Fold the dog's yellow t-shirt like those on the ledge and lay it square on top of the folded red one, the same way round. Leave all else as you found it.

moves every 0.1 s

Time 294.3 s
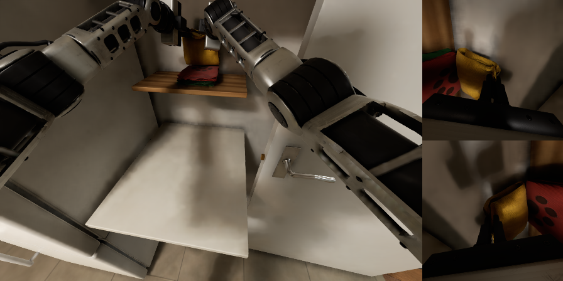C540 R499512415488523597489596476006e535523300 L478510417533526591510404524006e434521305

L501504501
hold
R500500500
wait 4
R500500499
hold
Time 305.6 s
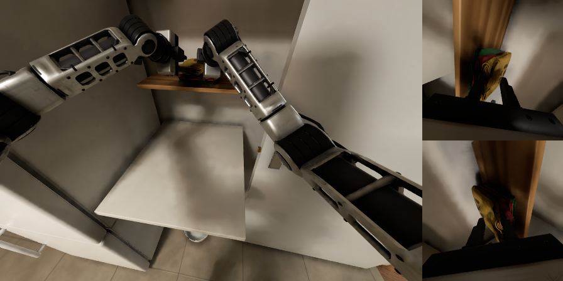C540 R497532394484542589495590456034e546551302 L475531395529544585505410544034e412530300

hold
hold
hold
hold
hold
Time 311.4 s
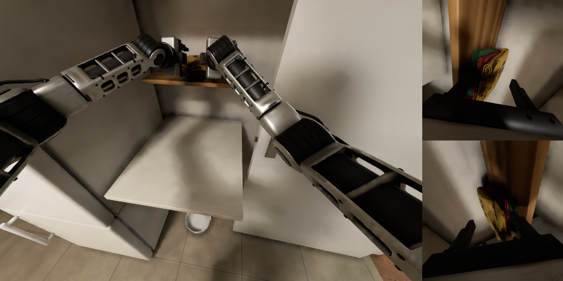C540 R498533407484529594497595470079e545548302 L476533410529530591503405531078e419533302

R501501504 L501501503
R500501503 L501500503
R500500502 L501500503
R501500502
hold
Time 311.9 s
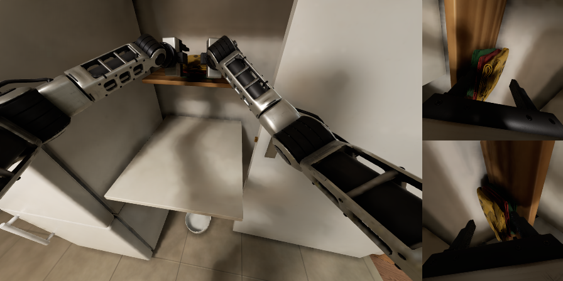C540 R498533408483529594496595470079e545547302 L476533411529530591503405531078e421533303

hold
R500499498 L499499498
R500498496 L499498496
R499498494 L499498494
R499498492 L500498492
R499498488 L499498488
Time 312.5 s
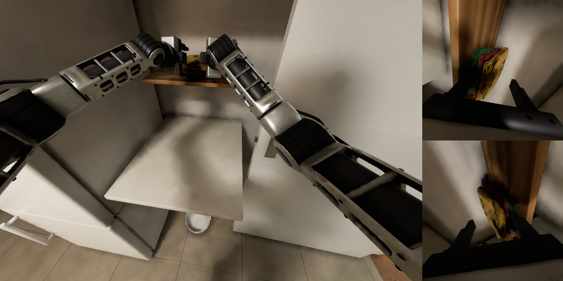C540 R498532405484529594497595470079e546548302 L476532408529530591503405531078e418533302

R498498485 L498497485
R497497483 L498497483
R498496482 L497497482
R498495485 L498496484
R498494488 L499494488
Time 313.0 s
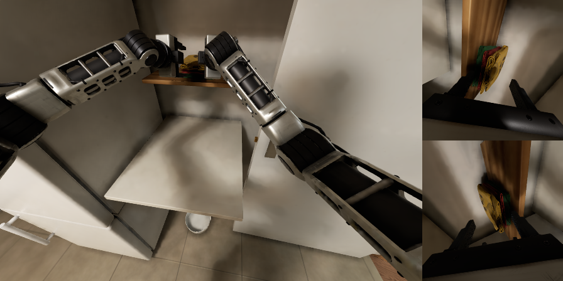C540 R497530397484529594497595470079e548553301 L474530399529530591503405531078e411534299

R499491491 L499491491
R499488492 L499487492
R499483493 L499484493
R499481494 L500481494e499489499
R499480495 L500480495e501487500
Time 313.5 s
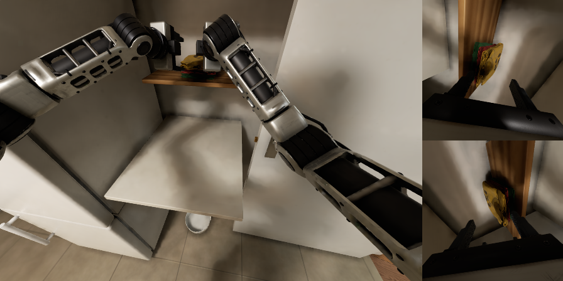C540 R497523392484529594497595470079e548551302 L474523395529530591503405531078e409530298

R499479496 L500480496e500488499
R500480498 L499479498
R500479498 L500479499
R500482499 L500482499
R500485500 L500484499
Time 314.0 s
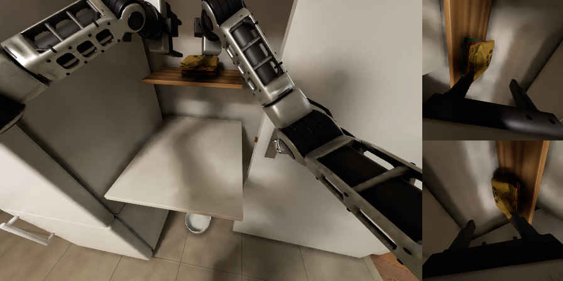C540 R496512391484529594497595470079e546543303 L474512394529531591503405531078e410524298

R500491500 L500491500
hold
R500500500
hold
hold
B492500500
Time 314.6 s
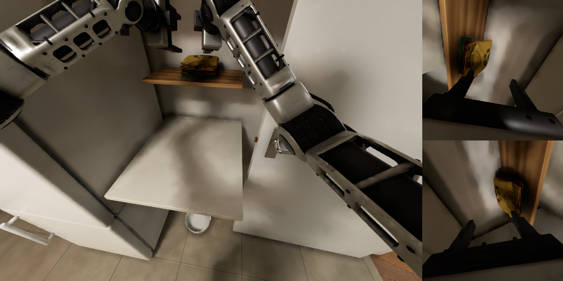C540 R496509391484529594497595470079e546541303 L474509394529530591503405531078e411523298

B478500500
B463500501
B452500501
B446500501
B445500500
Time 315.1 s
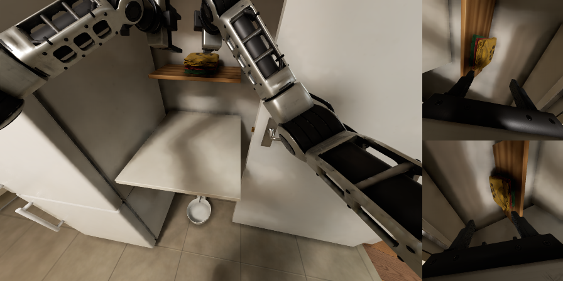C540 R496509391484529594497595470079e546541303 L474510394529530591503405531078e411523298

B450500500
B459500500
B472500501
B487500501
hold
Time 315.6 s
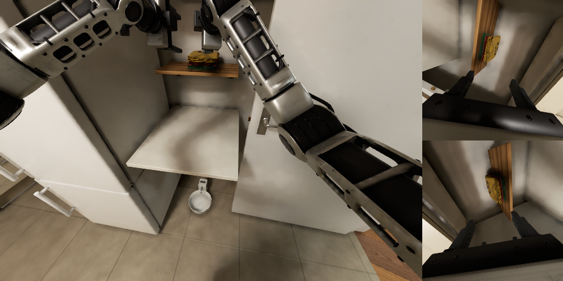C540 R496509391484529594497595470079e546541304 L474509394529530591503405530078e411523299

hold
hold
hold
hold
L500500500
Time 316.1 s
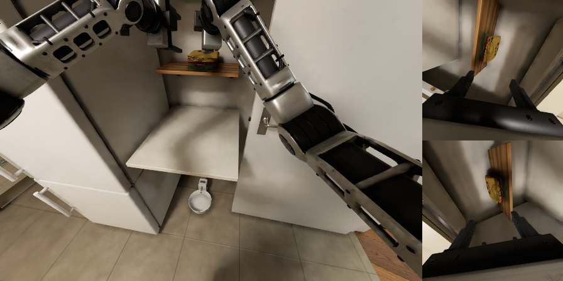C540 R496509391484529594497595470079e546541303 L474510394529530591503405531078e411523298

hold
hold
hold
hold
hold
hold
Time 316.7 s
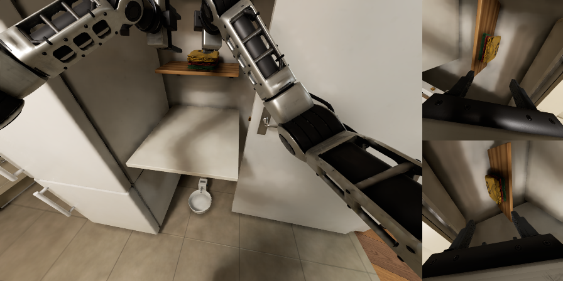C540 R496509391484529594497595470079e546541303 L474510394529530591503405531078e411523298

hold
hold
hold
hold
hold
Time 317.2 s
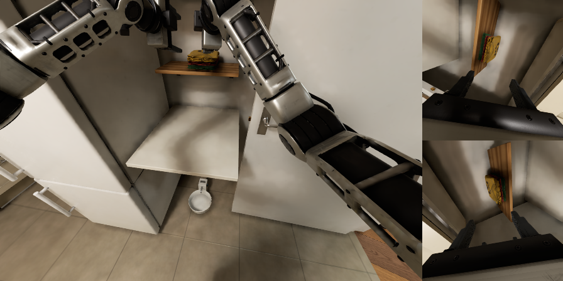C540 R496509391484529594497595470079e546541303 L474509394529530591503405531078e411523298

done
